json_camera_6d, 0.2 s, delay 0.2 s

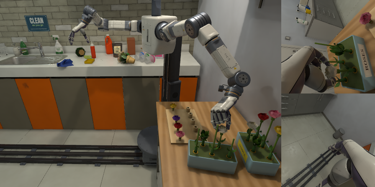R -441 -372 1275, 2 89 45, -92 19 -33, 96, tips 15 -12 123, 21 106 124, 4 106 125, -13 107 122, -28 104 102. L 359 151 774, 14 99 -1, 97 -14 22, 21, tips 14 -23 124, 15 -72 125, 7 -45 63, -10 -43 56, -22 -42 50. Camera 670, -2 -89 -45
{"right": {"position": [-0.441, -0.372, 1.275], "rotation": [0.385, 0.406, -0.829, -0.922, 0.192, -0.335], "gripper": 0.096, "thumb": [0.015, -0.012, 0.123], "index": [0.021, 0.106, 0.124], "middle": [0.004, 0.106, 0.125], "ring": [-0.013, 0.107, 0.122], "little": [-0.028, 0.104, 0.102]}, "left": {"position": [0.359, 0.151, 0.774], "rotation": [-0.213, 0.042, 0.976, 0.967, -0.136, 0.217], "gripper": 0.021, "thumb": [0.014, -0.023, 0.124], "index": [0.015, -0.072, 0.125], "middle": [0.007, -0.045, 0.063], "ring": [-0.010, -0.043, 0.056], "little": [-0.022, -0.042, 0.050]}}

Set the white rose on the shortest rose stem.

{"right": {"position": [-0.441, -0.372, 1.275], "rotation": [0.384, 0.406, -0.829, -0.923, 0.192, -0.334], "gripper": 0.096, "thumb": [0.015, -0.012, 0.123], "index": [0.021, 0.106, 0.124], "middle": [0.004, 0.106, 0.125], "ring": [-0.013, 0.107, 0.122], "little": [-0.028, 0.104, 0.102]}, "left": {"position": [0.359, 0.157, 0.773], "rotation": [-0.213, 0.043, 0.976, 0.967, -0.136, 0.217], "gripper": 0.005, "thumb": [0.015, -0.038, 0.121], "index": [0.016, -0.058, 0.123], "middle": [0.007, -0.045, 0.063], "ring": [-0.011, -0.043, 0.056], "little": [-0.021, -0.041, 0.051]}}
